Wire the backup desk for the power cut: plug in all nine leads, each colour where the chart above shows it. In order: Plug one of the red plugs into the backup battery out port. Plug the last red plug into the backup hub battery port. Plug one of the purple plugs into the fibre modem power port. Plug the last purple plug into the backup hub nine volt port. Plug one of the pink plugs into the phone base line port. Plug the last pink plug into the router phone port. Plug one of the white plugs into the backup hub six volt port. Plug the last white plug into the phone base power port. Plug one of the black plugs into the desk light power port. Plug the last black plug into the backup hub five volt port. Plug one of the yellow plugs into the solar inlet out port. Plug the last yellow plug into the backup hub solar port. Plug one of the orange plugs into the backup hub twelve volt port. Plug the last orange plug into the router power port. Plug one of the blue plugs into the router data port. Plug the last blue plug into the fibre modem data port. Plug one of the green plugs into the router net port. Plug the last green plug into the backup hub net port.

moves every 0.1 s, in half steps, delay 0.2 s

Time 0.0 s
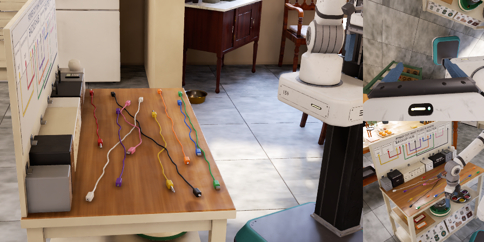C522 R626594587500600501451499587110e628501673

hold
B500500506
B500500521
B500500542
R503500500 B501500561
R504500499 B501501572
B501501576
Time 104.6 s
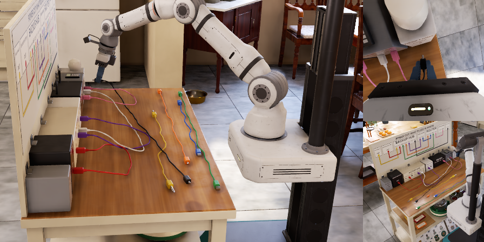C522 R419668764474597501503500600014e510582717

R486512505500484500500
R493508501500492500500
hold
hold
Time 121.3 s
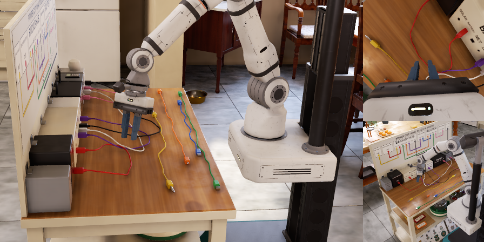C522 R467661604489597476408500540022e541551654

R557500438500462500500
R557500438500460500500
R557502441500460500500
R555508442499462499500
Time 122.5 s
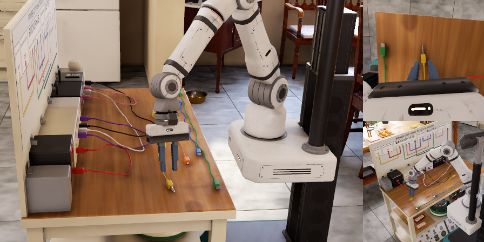C522 R497670572508597475405500470022e543555638

hold
R500512497
R502528496501502501500
R503540495501504501500
R502540493500504500500
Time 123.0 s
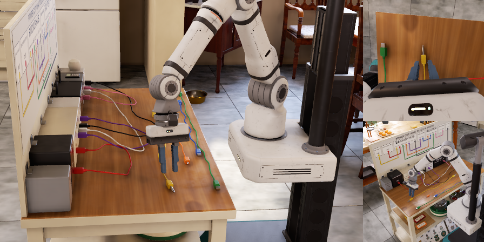C522 R497671571508596475405500469022e543555638

R502532496
R500520497
R500508500
hold
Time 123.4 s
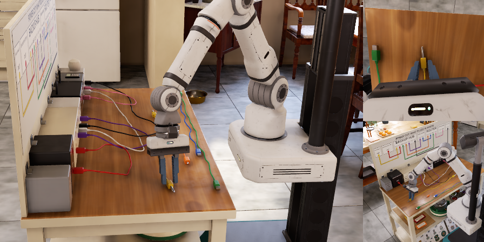C522 R498679570508597475404500472022e540558634

hold
R500500500500500500478
hold
hold
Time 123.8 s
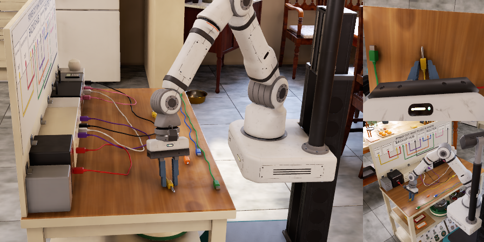C522 R498680570508597475404500472022e540559633

hold
hold
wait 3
R500492500
R499484499500504500500
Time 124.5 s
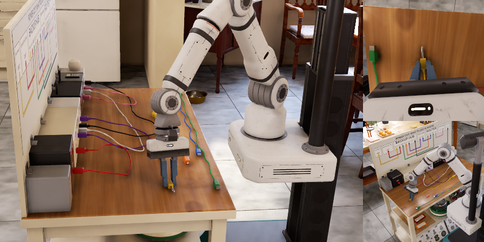C522 R498680570508597475404500472014e540559633

R490476495500512500500
R484470491500518500500
R475470487499528501500
R473472484499534501500
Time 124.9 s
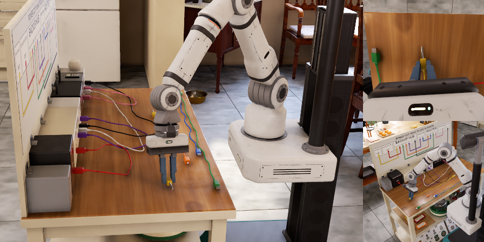C522 R496676569506597475403500477014e541558634

R468476483500538500500
R467476481500538500500
R467476481497538500500
R467476481497538500500
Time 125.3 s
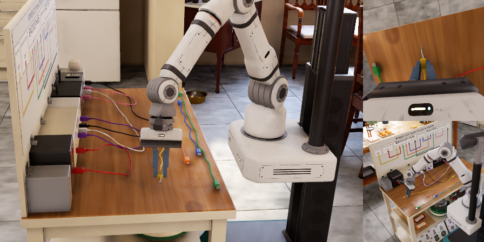C522 R490671566500597474400500502014e541557635

R466478483500538500500
R466482483500538500500
R464486481499538501500
R463492480499538501500
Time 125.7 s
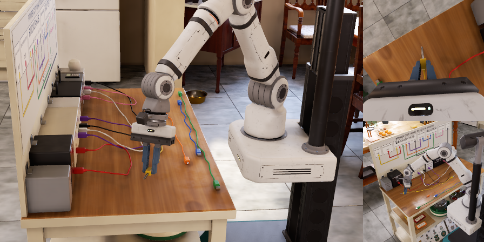C522 R483666562492596475404500530014e541558634

R463496480500538500500
R463498480500538500500
R461498481499538501500
R460498479499538501500
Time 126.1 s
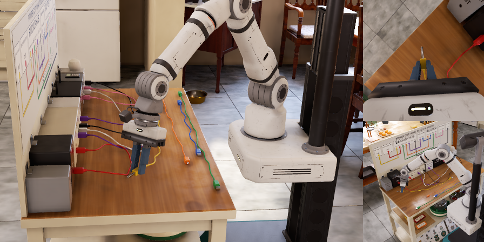C522 R475664558485596478416500555014e539561631

R461498481500538500500
R461498481500538500500
R461500481499538501500
R460498479499538501500
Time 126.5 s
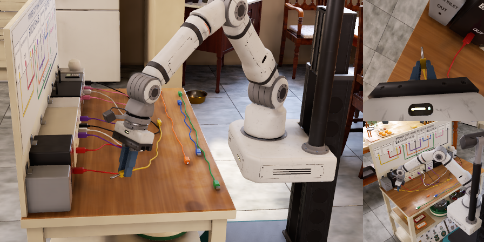C522 R467664554479596483435500576014e535565626

R460498479500538500500
R461500481500538500500
R463504482499536501500
R466508483499534501500
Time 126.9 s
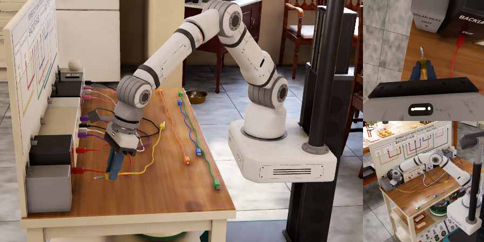C522 R458664550475596489459500591014e531572621

R471520483499528501500
R480530483500522500500
R486528488500514500500
R492520491500508500500
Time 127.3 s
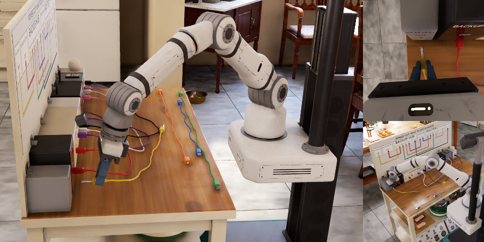C522 R451667546473596494481500598014e527580616

R497510497
R500504500500502500500
hold
R500498500
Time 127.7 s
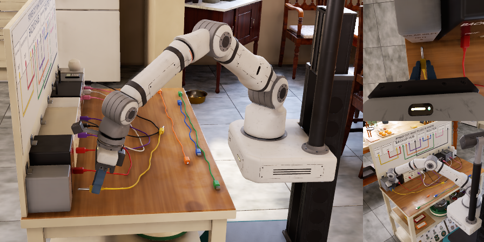C522 R450671545472596496486500599014e525585613

hold
R493498498
R485498498499500501500
R479500497
R479500497
